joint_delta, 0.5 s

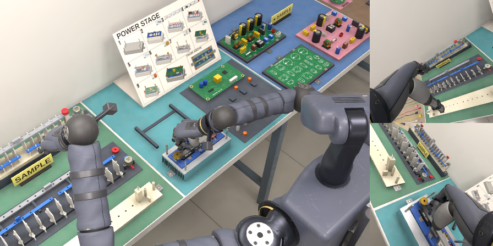R joints 67 22 -75 106 39 -72 49, 532 45 81, 9 6 -99, 84 53 11, 0, tips 21 44 80, 17 49 125, 6 44 75, -10 40 67, -22 38 59. L joints 98 67 -59 94 74 -97 30, 540 419 353, 0 0 -100, -99 -17 0, 96, tips 15 12 123, 21 -106 124, 4 -106 125, -13 -107 122, -28 -104 102. Torso joints 629. Base. Camera -209 688 1333, 49 -44 -75, -65 -76 1

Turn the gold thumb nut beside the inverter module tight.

R499430492470474472528500t500501500i500501500m500500500r500500500l500500500 L500500500500499500500500 B500500500
